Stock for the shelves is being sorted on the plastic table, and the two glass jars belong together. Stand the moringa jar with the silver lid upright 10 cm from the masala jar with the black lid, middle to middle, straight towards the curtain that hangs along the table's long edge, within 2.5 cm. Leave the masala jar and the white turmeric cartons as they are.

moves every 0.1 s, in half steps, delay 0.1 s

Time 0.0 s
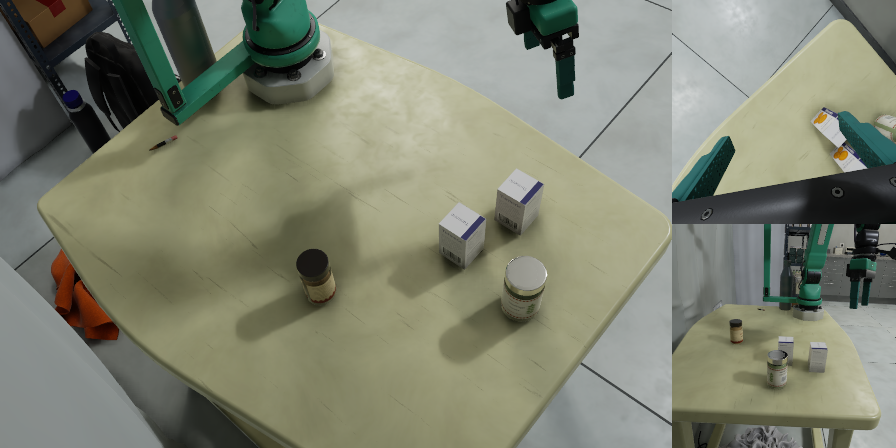C556 R551689436516598491522487403110

hold
R497502491501506498500
R491506474501514498500
R484510449499524496500
R477516429500534492500
R472520410499542489500
R466522402499548489500
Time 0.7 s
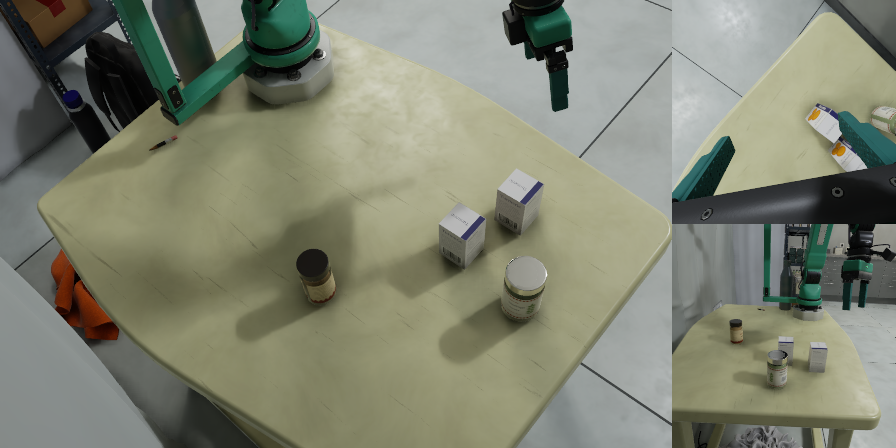C556 R549690430517598489511487402110

R464522396499550489500
R465522394500550487500
R463522393500550487500
R463524391498550487500
R463526391498550487500
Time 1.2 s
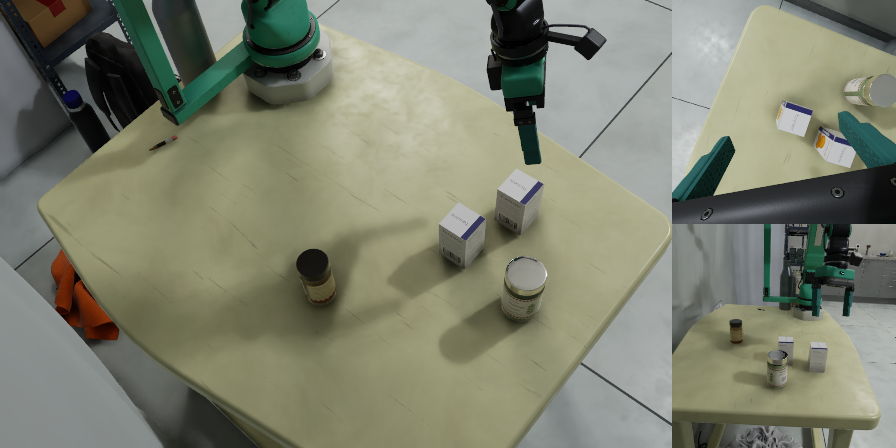C556 R543694410519597482478487403110

R464530389498548487500
R464532389498548487500
R466536390498548485500
R469540395498548485500
R475544403498544485500
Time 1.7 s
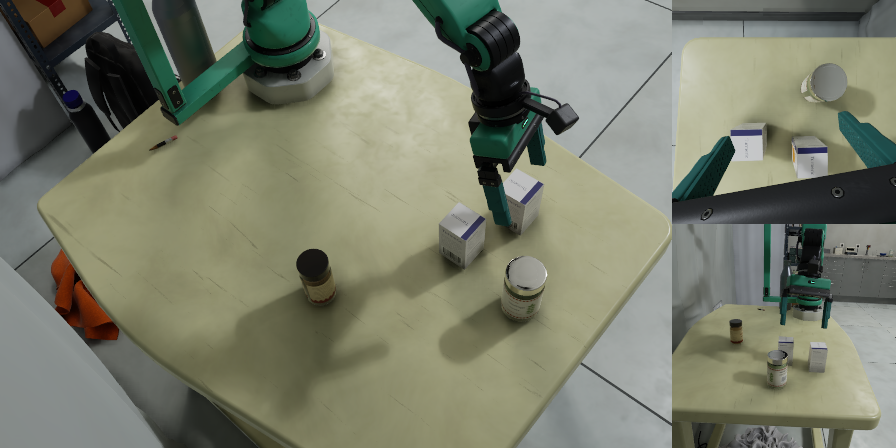C556 R536700389521594475446489416110

R483544418498536487500
R491542439497528489500
R497532462498518493500
hold
R500508492
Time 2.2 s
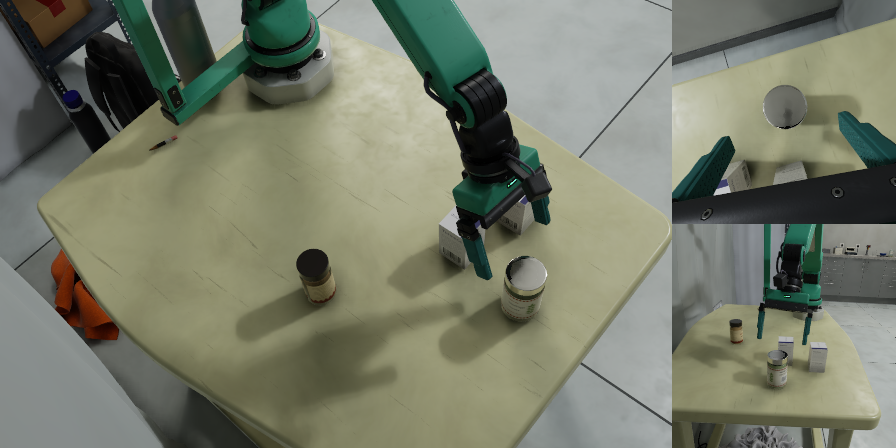C556 R533708374522592468427494432110

hold
hold
hold
R504518495500500500500
R510536488
R516560480
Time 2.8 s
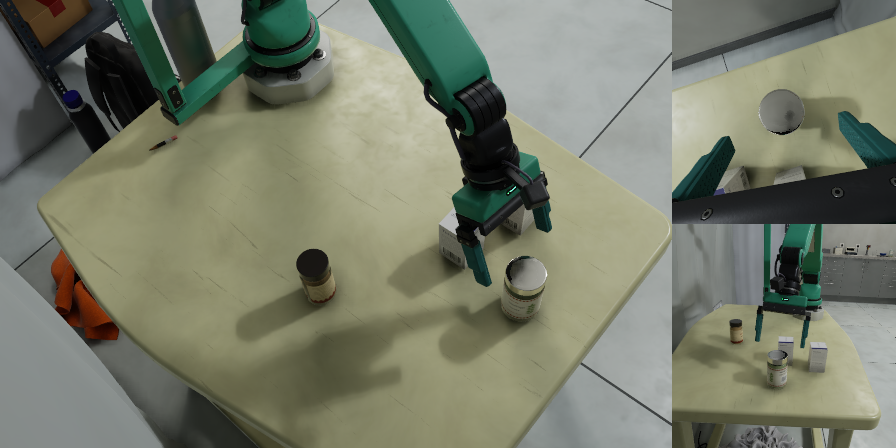C556 R533710373522592468426494433110

R520574475
R521576473
R518568476
R514554479
R511540484
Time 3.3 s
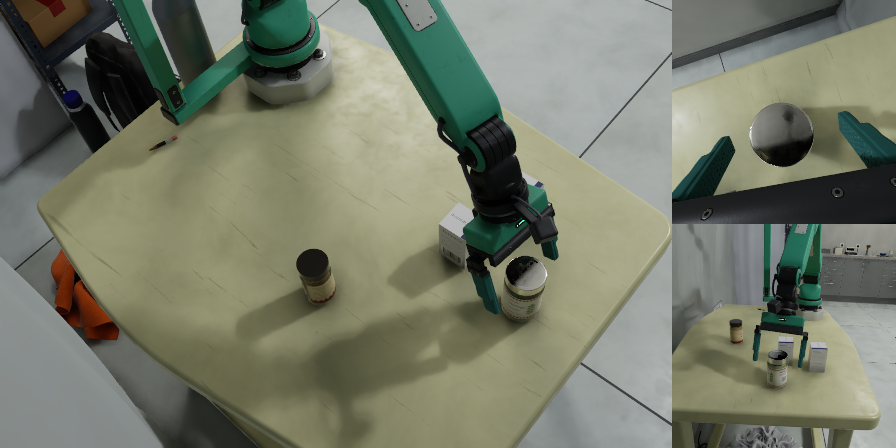C556 R536723368522592468426494433110

R507524492
hold
hold
hold
R500500500500500500460
R500500500500500500460
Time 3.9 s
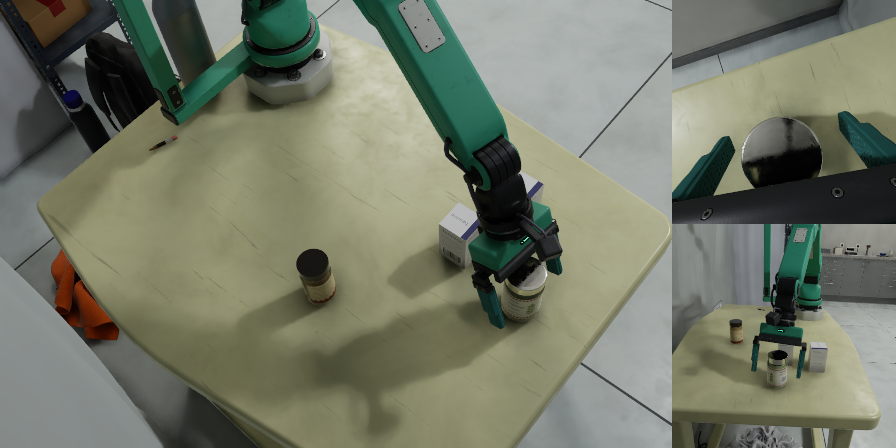C556 R538728366522592468426494433110

R500500500500500500460
R500500500500500500460
R500500500500500500460
R500500500500500500476
hold
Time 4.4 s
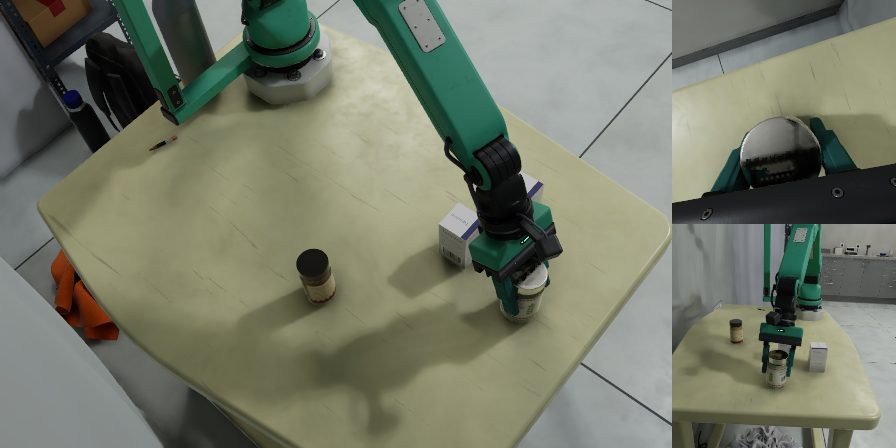C556 R538728366522592468426494433054

hold
R498498499
R498482499
R494458498
R491426495
R487406496500502500500
R481410494500504500500
R477426493
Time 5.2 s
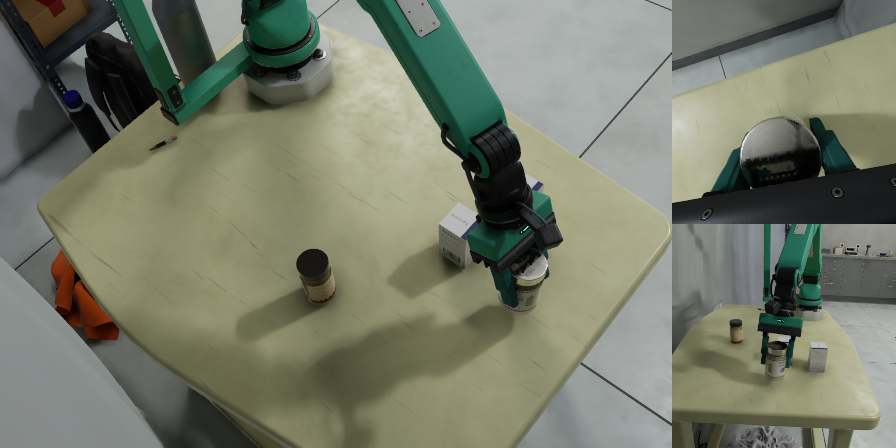C556 R537719366522592468426494433054

R481454494500504500500
hold
hold
hold
hold
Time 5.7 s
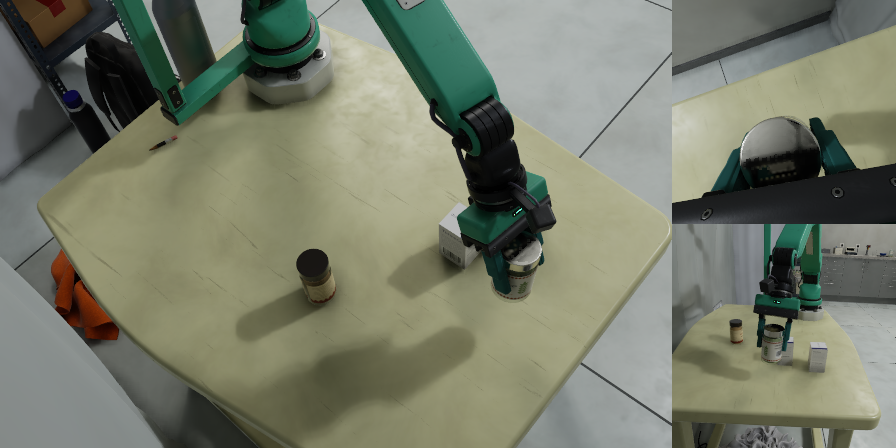C556 R534710365521592468424494435054

R483486495500502500500
R462474489500506500500
R427470478500514500500
R399474468500520500500
R376484461500524500500
R364492460500526500500
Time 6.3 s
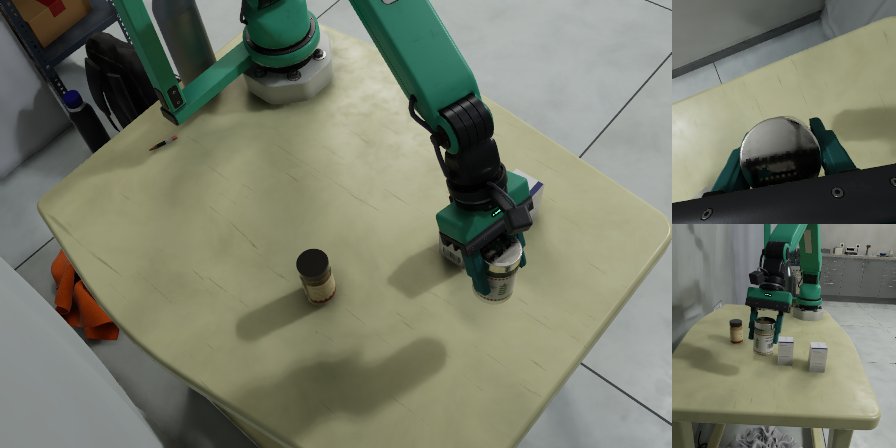C556 R523706362519592466420494441054

R359496462500526500500
R357498468500526500500
R355498476500526500500
R353500483500528500500
R352500492500528500500
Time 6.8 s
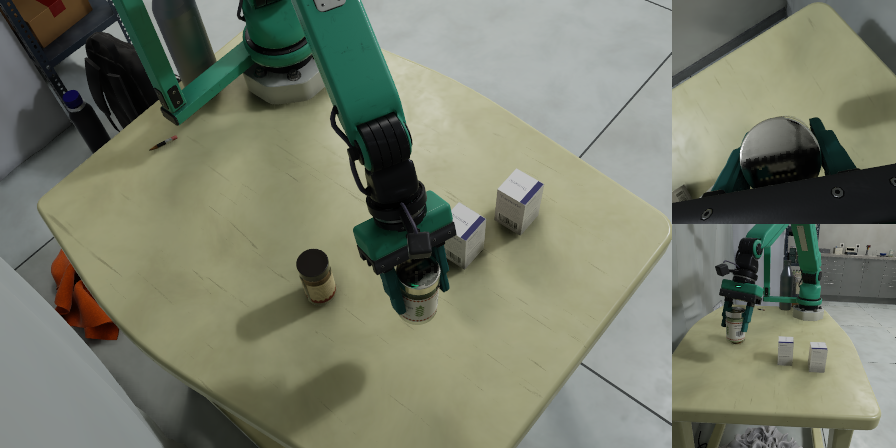C556 R498705356513592463411494454054

R352500498500528500500
R353500504502528501500
R353504509502528501500
R357518512502528501500
R365538512500526500500
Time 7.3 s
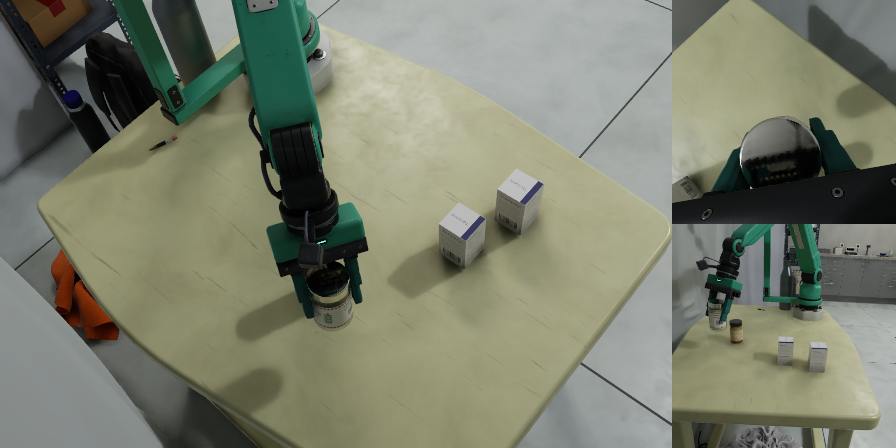C556 R470706356506592462404495472054

R388564511500522500500
R416582509500516500500
R444586504502510501500
R466578500
R481562501
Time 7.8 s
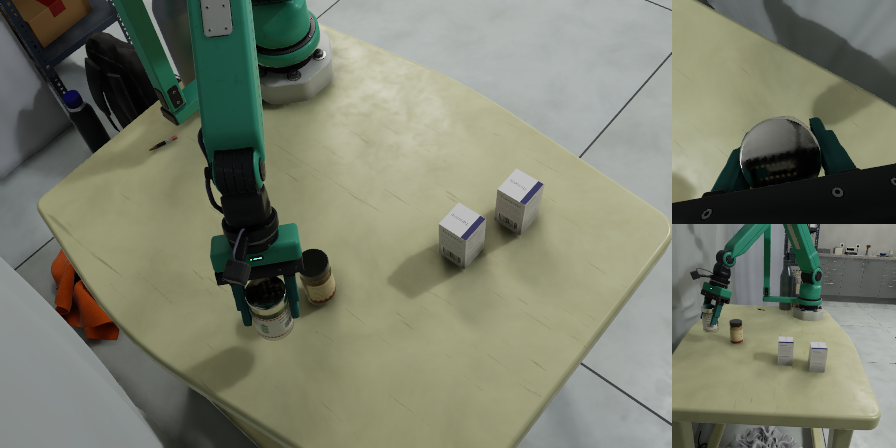C556 R450717358501592462401495485054

R492548500500502500500
R496532501
R498522501
R498512499
hold
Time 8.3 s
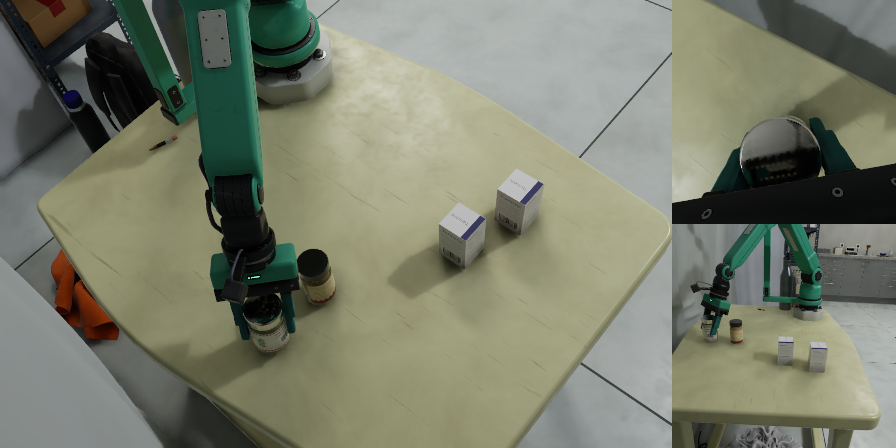C556 R447727358500593462401494487054

hold
hold
R500502500500500500526
hold
hold
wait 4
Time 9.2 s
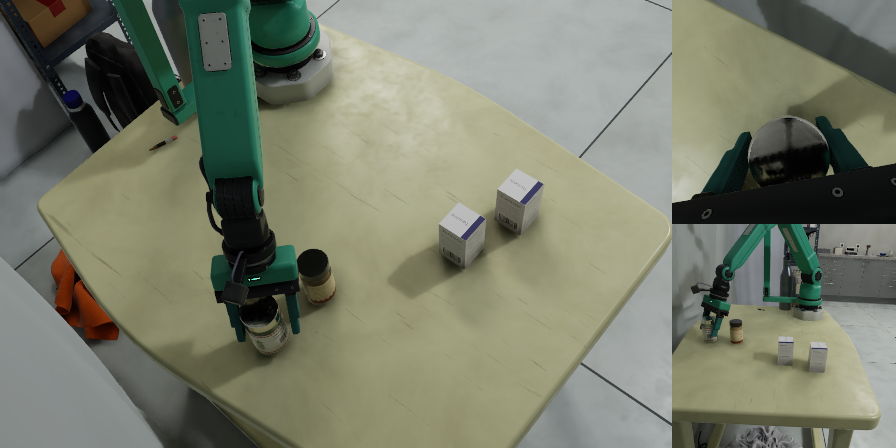C556 R447728358500593462401495487077

hold
R499490504
R499472510
R499444523
R499418533
R500398544
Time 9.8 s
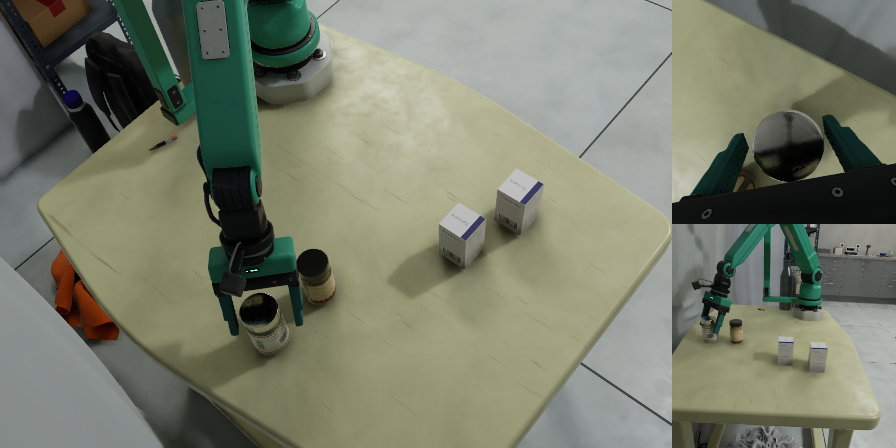C556 R447723360500593462401494487080

R498386548502500501500
R500386548
R500394544
R499410537
R500432529502500501500
